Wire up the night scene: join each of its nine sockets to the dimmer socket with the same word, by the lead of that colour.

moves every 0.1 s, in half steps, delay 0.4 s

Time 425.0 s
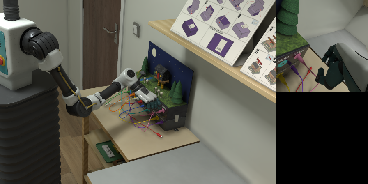C528 R539732634528596494579473445008t517531606i518564608m507544575r490541566l479539559e447711600

R510532494459438510500
R511534496459438510500
R509538496459438510500
R510540498459438510500
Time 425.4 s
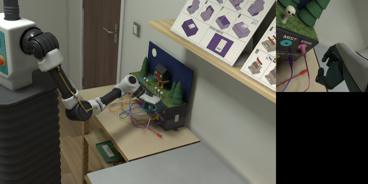C528 R543737630526594478595471491008t517531606i518564608m507544575r490541566l479539559e448711590

R510544498459440510500
R508546499465448509500
R508544499474460506500
R506540500486478503500
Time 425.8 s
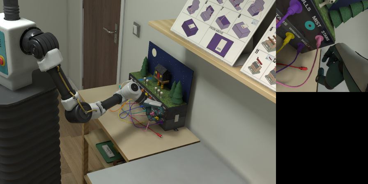C528 R546744629532588464591483538008t517531606i518564608m507544575r490541566l479539559e448710584

R504540499
R499532503494498502500
R500510506496500500500
hold
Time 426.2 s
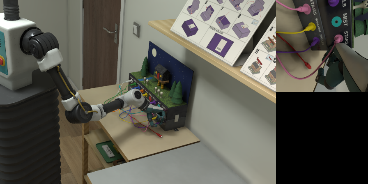C528 R549752628540581458574498567008t517531606i518564608m507544575r490541566l479539559e449709583

hold
R497496499
hold
hold
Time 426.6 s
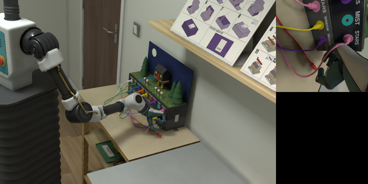C528 R549757628540581458573500569008t517531606i518564608m507544575r490541566l479539559e449710584

hold
R503510497
R507524491
R509534490
R506534493
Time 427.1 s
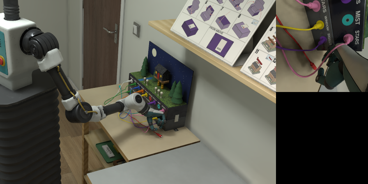C528 R549757628540581457573500569008t517531606i518564608m507544575r490541566l479539559e449710585

R503526497
R500516500
R498506501
hold
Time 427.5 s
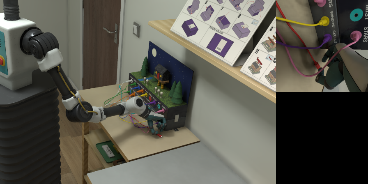C528 R551763626540581457573500569008t517531606i518564608m507544575r490541566l479539559e449710586

hold
Rt500504500i500495500
hold
Ri501495500
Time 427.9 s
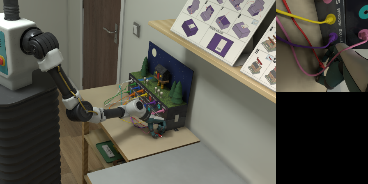C528 R551766626540581457573500569008t517531606i518564608m507544575r490541566l479539559e449710588

Rt501502500i501495500
Rt500502500i500495500
Rt500498500i500499500
Rt500500498i500498498m500500499r500500499l500500499
Rt501503497i501496497m500500497r500500497l500500498
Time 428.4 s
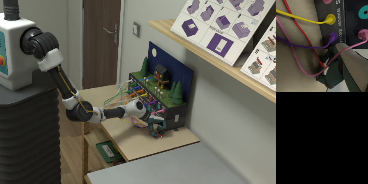C528 R551766626540581457573500569003t517534606i518560608m507544575r490541566l479539559e449710588

Rt501505497l501500497
Rt501503499m500500497r500500497
Rt501505498i501495498m500500497r500500497l501501497
Rt500505498m500500497r500500497
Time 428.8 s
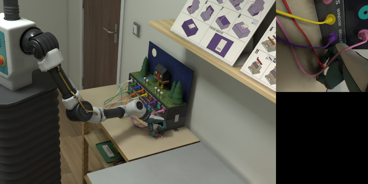C528 R551766626540581457573500569002t517533606i518558608m507544574r490541566l479539559e449710588

Ri501494498m500500497r500500497l500500498
Rm500500497r500500497l500500498
R496488500
R489466500m500500497r500501498l500501498
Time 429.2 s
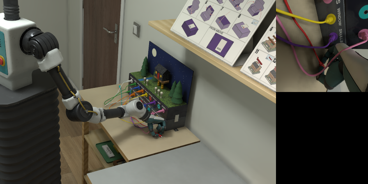C528 R551766626540581457573500569001t518534605i519557607m507544570r490541562l479539556e449710588

R474434499i501495497m500500497
R454404498t500503499i500497498l500501499
R425404495500496500500t500502499m500501500r499501500l500501500
R396430493500488500500t500503499
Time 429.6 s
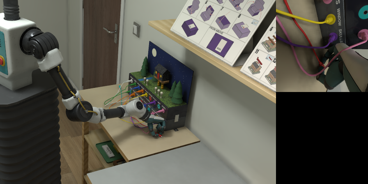C528 R551766626540581457573500569001t517534606i519557608m507544567r490540558l479540553e449710587

R373460493498474501500t501504498i501495498
R366478492498458501500t501505498i501494498m500500499r500501499
R365480501498446501500t501505498i501495498
R370478514501440502500t500504499i500496499l500501499
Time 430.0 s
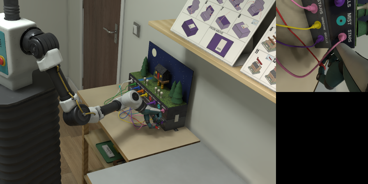C528 R543751626541581458572500569001t517534606i518557608m507544564r490541557l479541552e446709576

R388466543501434502500t499501502i500499502m499499511r500498509l501498508
R420452576501432502500t499502502
R461444603501432502500t500503501
R492460585501452502500t500499500
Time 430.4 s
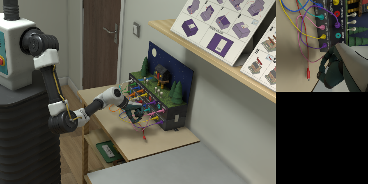C528 R518745625550581468553500585000t518539604i519552606m507545564r490543557l478541552e435706556

R505482545500476500500t500502499i500497498m500500499r500500499l500500499
R502496512m500500497r500500497l500500498
Rt501505497i501495497m500500497l500500497
Rt501502499i501497499m500500497r500500497
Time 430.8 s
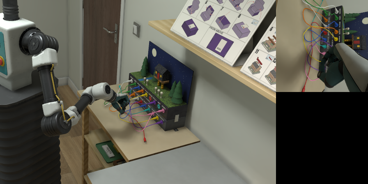C528 R502737638558581493511500599000t517540606i519552608m506543574r490540566l479539559e432703551

R509496495t500501499i500499499
R527496481t500496500i499506500m500500501r500500501l501500501
R546492465500514500500t500491501i498512500m500500502r500500502l500500502
R562490455500538500500t500489500i498513500m500499503r500499503
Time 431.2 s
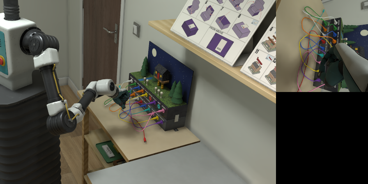C528 R503735644559581499501501600000t517540606i519551608m506544572r490541563l479539558e435704553

R564490454500560500500t500492500m500500502r500500502l500500502
R557490459499570498500m500500502r500500502
R550492463499572498500
R548498464499572498500
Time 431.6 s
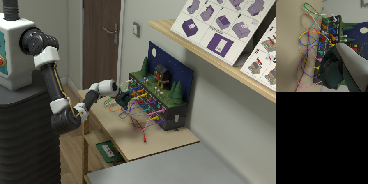C528 R507734640559581497504501600000t517536606i519557607m506544572r490540563l479539558e443696547

R546506465500572500500
R543514466500574500500
R537524469498574501500
R530536473497572499500
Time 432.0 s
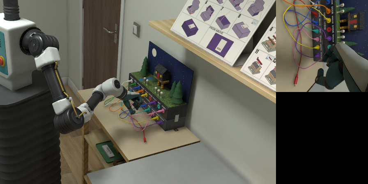C528 R519733629552581474545500589011t517528606i517565608m506543574r490540566l479539560e443700553

R524548478497572499500
R517558483500572500500
R510562487500564500500
R505566492500550500500
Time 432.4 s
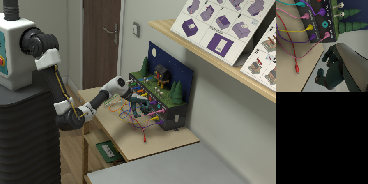C528 R527736621533581452582500558011t518528606i517565608m506543574r490540566l479539560e442709569

R502560495497532499500
R500548496499516498500
R499528496500504500500
R497512499
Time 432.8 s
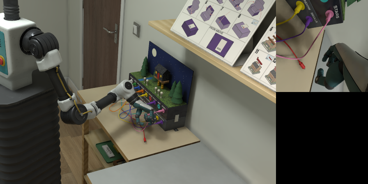C528 R530746616508581442599500514011t518528606i517565608m506543574r490540566l479539560e444712587

hold
hold
hold
hold
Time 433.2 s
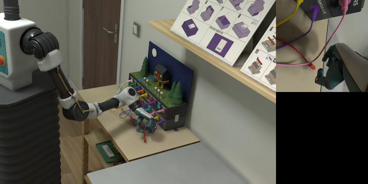C528 R531757615499581441600500499011t518528606i517565608m506543574r490540566l479539560e444713593

hold
R499498503
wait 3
R497510493500492500500
R497524486500486500500
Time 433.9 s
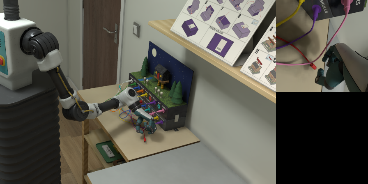C528 R531757615499581441600500500011t518528606i517565608m506543574r490540566l479539560e444713594

R496534484500486500500
R496532491499490498500
R498526494
R497520499
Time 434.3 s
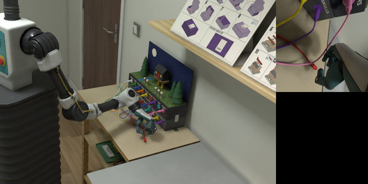C528 R531759615501581441600501503011t518528606i517565608m506543574r490540566l479539560e444713593

hold
hold
hold
Rt500505500i500496500
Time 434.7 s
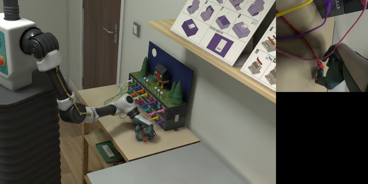C528 R531765613505581441600500508011t518528606i517565608m506543574r490540566l479539560e441714590

hold
Ri500495500
Ri500495500
Rt500501500
Rt500498500i500496500
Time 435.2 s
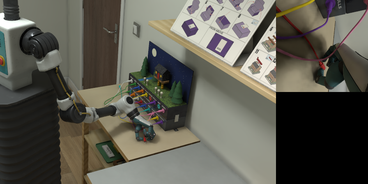C528 R531766613505581441600500508008t517530606i518564607m506543574r490540566l479539560e441714590

Rt500496500i500496500
Ri500496500
Ri500496500
Ri500496500
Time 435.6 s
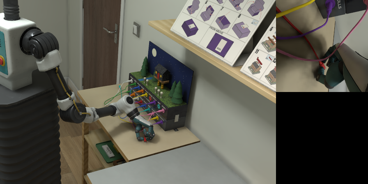C528 R531766613505581441600500509003t517533606i518560607m506543574r490540566l479539560e441714590

Ri500496500
Ri500496500
Rt500502500i500499500
Rt501505498i501498498m500500498r500500498l500500498
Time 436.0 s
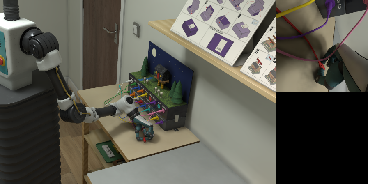C528 R531766613505581441600500509005t517530606i519556607m506543574r490540566l479539560e441714590

Rt501507497i501496497m500500497r500500497l501500497
Rt501505498m500500497r500500497
Rm500500497r500500497l501501497
Rm500500497r500500497
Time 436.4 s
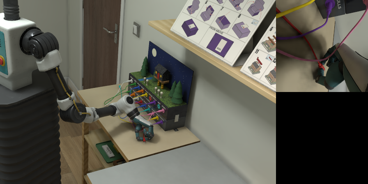C528 R531766613505581441600500508003t517530606i519554607m506543574r490540566l479539560e441714590

Rm500500497r500500497l500500498
Rm500500497r500500497l500500498
hold
R497498499m500500497r500501497l500501498
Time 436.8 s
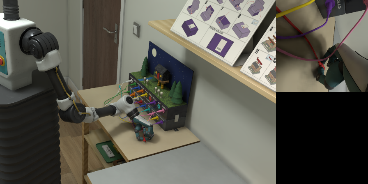C528 R530766613505581441600500509001t518533607i519556608m506543570r490540562l479540556e441714590

R491486499
R480472497
R451466500500496500500t499501498m500501498r500501499l500501499
R422470502500488500500t499499498i501496498
R404480507500472500500m500501500r499501500
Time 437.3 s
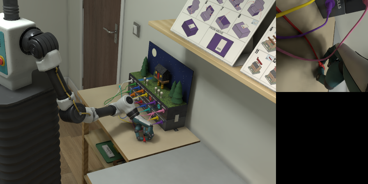C528 R530766613505581441600500509001t518533607i519556608m506543565r490541558l479540553e441714590

R404484511500456500500l500500501
R412486523500446500500t500502499i500496498
R423482534500444500500t500503499r500501500l501500500
R437480543500444500500t500504498i501495497m500500499r500501499
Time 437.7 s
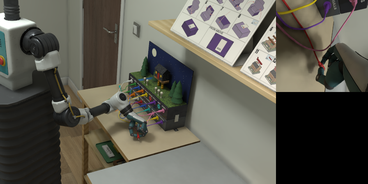C528 R520761613508581442599500514003t518532606i519555608m506544563r490542557l478541551e435715585

R446478549501442502500i501494497l500500499
R454474552501442502500
R460470552500442500500
R468466551500442500500
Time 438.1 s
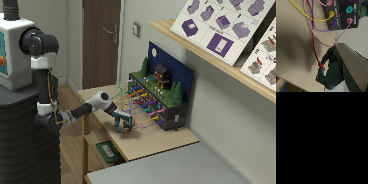C528 R504758618528581449588500548003t518532606i519555608m506545564r490542557l478542552e417717574

R472462549500442500500
R478456549501442502500
R486452548501442502500
R495448547500442500500
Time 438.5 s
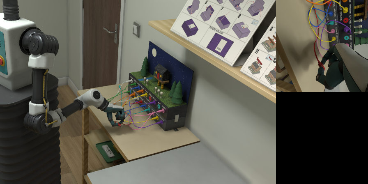C528 R496753629546581463563500578002t518533607i519555608m506545563r490543556l478542551e407716570

R501448547500442500500
R509448550500442500500
R517450556501442502500
R531458559499442503500
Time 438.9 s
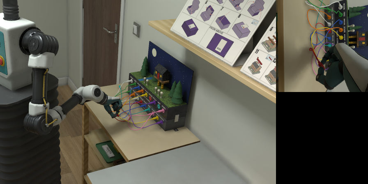C528 R493744639556581484527500596002t518533607i519555608m506545563r490543556l478542551e408714566

R547466561499442503500
R564478561500448500500
R577484560500456500500
R583490560500472500500
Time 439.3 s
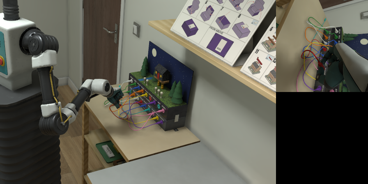C528 R495735650558581507488500599002t518533607i519555608m506545563r490543556l478542551e426709558

R583494558
R579508555
R576518552
R563530540
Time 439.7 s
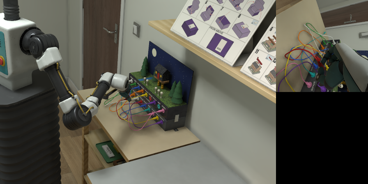C528 R508731662553581525456501590002t518533606i519555608m506545563r490543556l478542551e450702562

R546534530
R528532517
R514522509
R506510504t499500499i501495497
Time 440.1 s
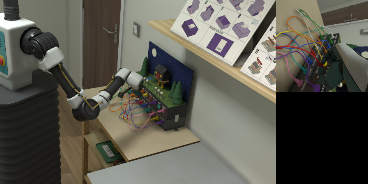C528 R524734672552581527454500589002t518533606i519555608m506545563r490543556l478542551e457704581

Rt499499499i501496497m500500501
Rm500500502r500500501l501500501
Ri501497498r500499502l501499502
Rm500500502r500499502
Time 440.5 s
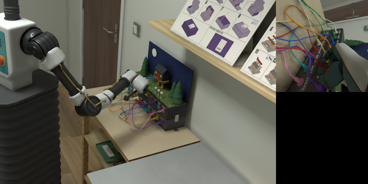C528 R530740675551582527454500589002t518533606i519555608m506545563r490543556l478542551e458705591

R498496501501500502500t499502499i500497498m500500502r500499502
R500496506500502504500t500505498i501494497r500500501
R504494509496504506500t500508497i501491495m500500499r500501499l500500499
R504494511m500500498r500501498l500501499
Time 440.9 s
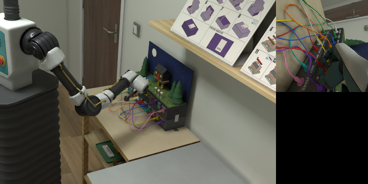C528 R530740676552581527454500589003t517531606i519554607m506544565r490542558l478541553e458705592

R505496509499502503500t501509495i503488493m500500497r500501498l500501498
R509496507r500501498
R511496506m500501499
hold
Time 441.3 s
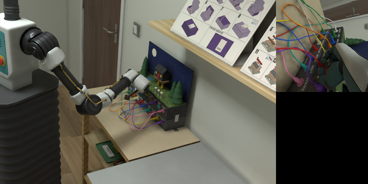C528 R531740677550583525455500589002t517533607i519555608m506544566r490542558l478541553e459704594

R503496501
Rt500511493i503486491
Rt500513492i504485490
Rt500516490i504482488
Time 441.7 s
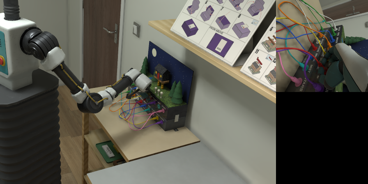C528 R533740678549584524456500590002t518533607i519555608m507545563r490543556l478542551e460703597

R503496501500498500500t501519487i505480485
R503494501498494501500t501522485i505478483
R504494500498492501500m500500499
R507494502
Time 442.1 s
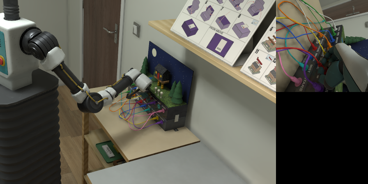C528 R533740678549584524456500590002t518533607i519555608m507545563r490543556l478542551e460703597

R507496502
R506496504
R508496503
hold
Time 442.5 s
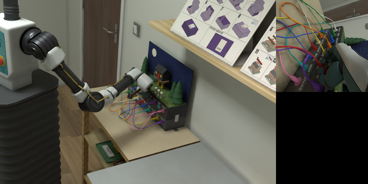C528 R533740678548584526453500588002t518533608i519555608m507545563r490543556l478542551e461702598

hold
R503496501
R499498503t500517490i503483488
R497498503500500500500t500506497i501493497
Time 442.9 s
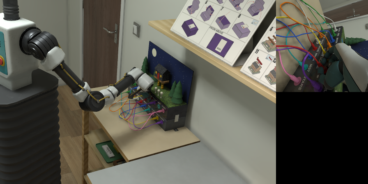C528 R534740678547584526452500588002t518533608i519555608m507545562r490543556l478542551e462702598

Rt500499500i500501500
Rt500497500i500503500
R498496501t500494500i499506500
Rt500491500i499511499m500499505r500498503l500499501
